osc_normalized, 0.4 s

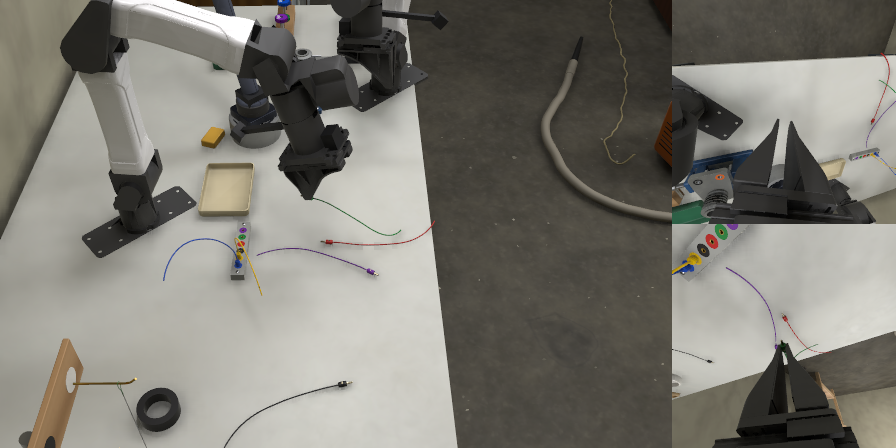R 296 -104 909, 31 14 -94, -49 87 -3, 7. L 173 198 919, 18 -15 -97, 55 -80 23, 13. Camera 974 -610 1701, -54 45 -72, 66 76 -2

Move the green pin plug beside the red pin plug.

[-0.201, 0.053, -0.345, 0.022, 0.012, 0.023, 1.00, 0.000, 0.000, 0.000, 0.000, 0.000, 0.000, 0.64]
